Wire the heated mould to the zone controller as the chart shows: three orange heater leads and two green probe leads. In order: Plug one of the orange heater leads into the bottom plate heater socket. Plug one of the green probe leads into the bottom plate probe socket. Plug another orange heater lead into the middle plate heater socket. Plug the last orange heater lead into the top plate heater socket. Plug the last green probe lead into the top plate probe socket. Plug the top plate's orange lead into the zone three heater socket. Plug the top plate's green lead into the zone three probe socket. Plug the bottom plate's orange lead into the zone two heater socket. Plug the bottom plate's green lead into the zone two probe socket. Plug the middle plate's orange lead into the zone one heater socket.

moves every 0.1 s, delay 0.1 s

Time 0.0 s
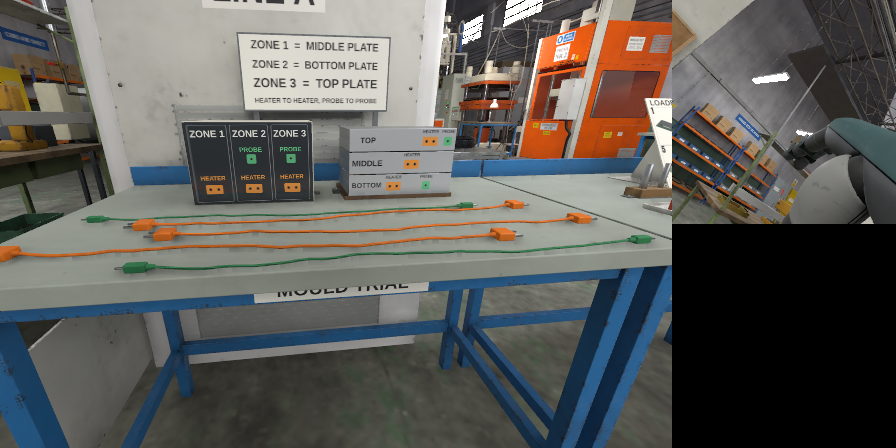C520 R477464276419554522451416524096t515488623i521606624m504606625e562544252 E500520

hold
R500499500
R500497500e500497500
R500493500e501493500
R500489500e501489500
R500486500e501486500
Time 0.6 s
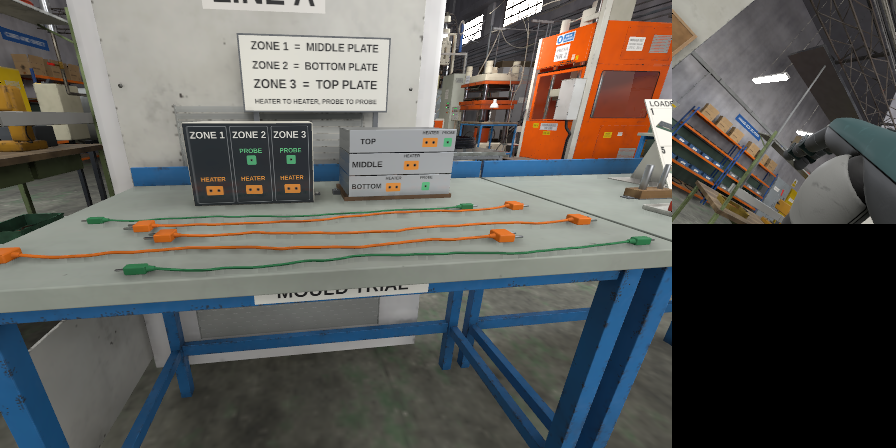C520 R477464276419554522451416524096t515488623i521606624m504606625e562544252 E500520

R500484500e501483500
R500480500e500480500
R500477500e498478501
R500474500e494476502
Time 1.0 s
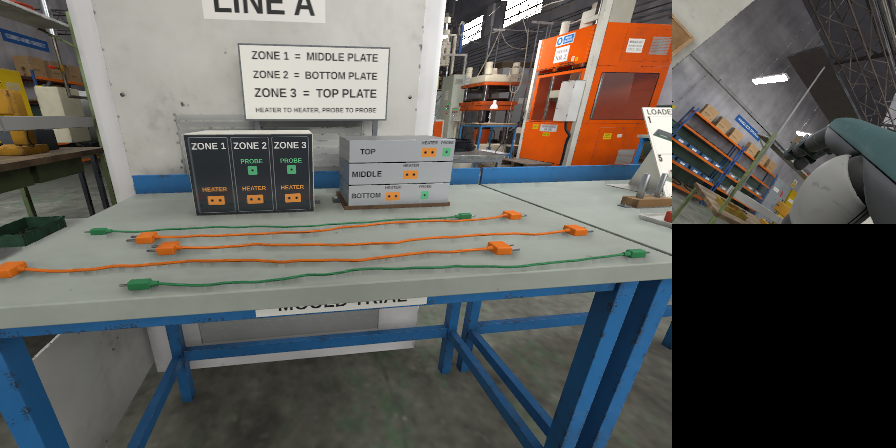C520 R477464276419554522451416524096t515488623i521606624m504606625e562544252 E500520

R500473500e491476503
R500475500e493477502
R500477500e498478501
R500479500e502479499
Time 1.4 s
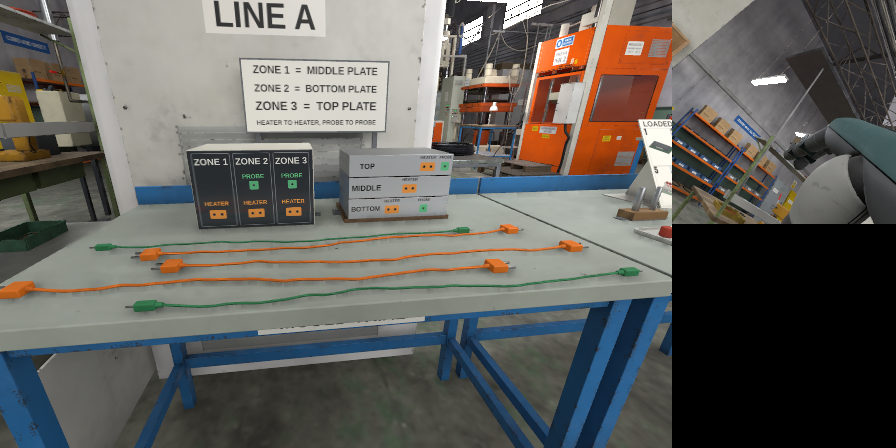C520 R477463276419554522451416524096t515488623i521606624m504606625e559544253 E500520

R500479500e502479499
R501478500e501479500
R500477500e499478500
R500479500e502478499
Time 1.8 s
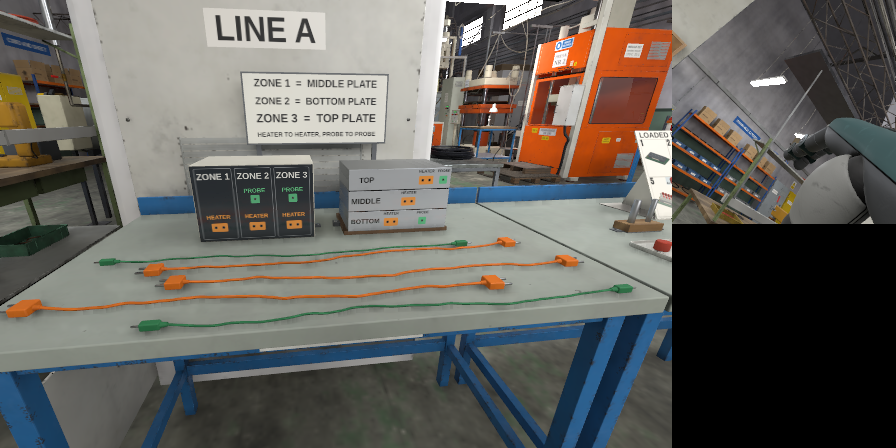C520 R477463276419554522451416524096t515488623i521606624m504606625e559544253 E500520

R500479500e501478500
R500479500e501479500
R499479500e501479500
R500478500e499478500
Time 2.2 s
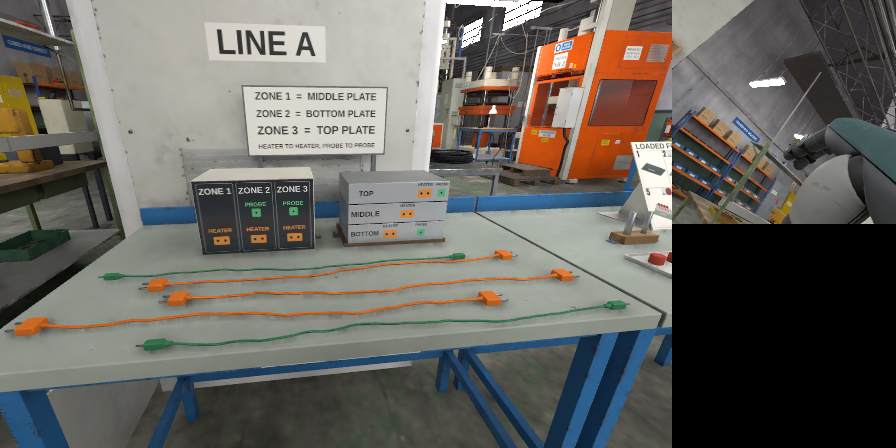C520 R477463276419554522451416524096t515488623i521606624m504606625e559544253 E500520

R501477500e499478500
R500478500e501478500
R500478500e500478500
R500478500e499478500
